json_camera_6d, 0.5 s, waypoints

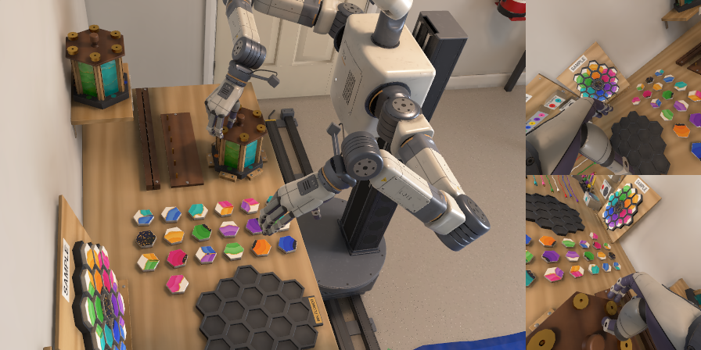R -109 -129 1498, -11 67 74, -61 54 -58, 34, tips 15 22 124, 24 70 125, 6 72 125, -10 41 60, -22 40 55. L 58 91 1130, -11 66 74, 97 -8 22, 96, tips 15 12 123, 21 -106 124, 4 -106 125, -13 -107 122, -28 -104 102. Base. Camera 1197, 11 -66 -74
{"right": {"position": [-0.109, -0.129, 1.498], "rotation": [0.789, 0.508, -0.346, -0.605, 0.545, -0.581], "gripper": 0.034, "thumb": [0.015, 0.022, 0.124], "index": [0.024, 0.070, 0.125], "middle": [0.006, 0.072, 0.125], "ring": [-0.010, 0.041, 0.060], "little": [-0.022, 0.040, 0.055]}, "left": {"position": [0.058, 0.091, 1.130], "rotation": [-0.205, -0.743, 0.637, 0.973, -0.083, 0.216], "gripper": 0.096, "thumb": [0.015, 0.012, 0.123], "index": [0.021, -0.106, 0.124], "middle": [0.004, -0.106, 0.125], "ring": [-0.013, -0.107, 0.122], "little": [-0.028, -0.104, 0.102]}, "base": [0.000, 0.000, 0.000]}

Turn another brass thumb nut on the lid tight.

{"right": {"position": [-0.107, -0.144, 1.486], "rotation": [0.839, 0.460, -0.293, -0.535, 0.593, -0.602], "gripper": 0.033, "thumb": [0.015, 0.022, 0.125], "index": [0.024, 0.071, 0.126], "middle": [0.007, 0.071, 0.125], "ring": [-0.010, 0.040, 0.065], "little": [-0.021, 0.039, 0.060]}, "left": {"position": [0.058, 0.090, 1.130], "rotation": [-0.205, -0.743, 0.637, 0.973, -0.083, 0.216], "gripper": 0.096, "thumb": [0.015, 0.012, 0.123], "index": [0.021, -0.106, 0.124], "middle": [0.004, -0.106, 0.125], "ring": [-0.013, -0.107, 0.122], "little": [-0.028, -0.104, 0.102]}, "base": [0.000, 0.000, 0.000]}
